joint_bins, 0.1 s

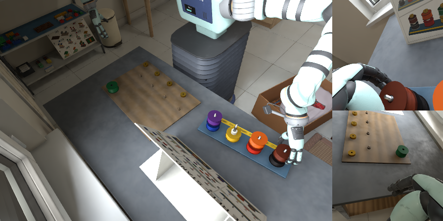R joints 40 94 -25 105 143 -94 12, 423 -366 901, -45 -3 -89, 64 69 -34, 81, tips 13 -10 103, 18 89 104, 3 90 105. L joints 109 119 -128 101 -134 46 -115, 401 643 828, 0 0 -100, -62 -78 0, 61, tips 13 -3 105, 21 -76 105, 5 -76 105. Torso joints 161. Base. Camera 873 617 1500, -38 -47 -80, -72 70 -7

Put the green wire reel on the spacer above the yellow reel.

128 128 128 128 128 128 128 255 128 128 128 128 128 128 128 128 128 128 133 137 131 133 135 114 209 128 129 128 128 127 128 128 127 128 128 128 128 128
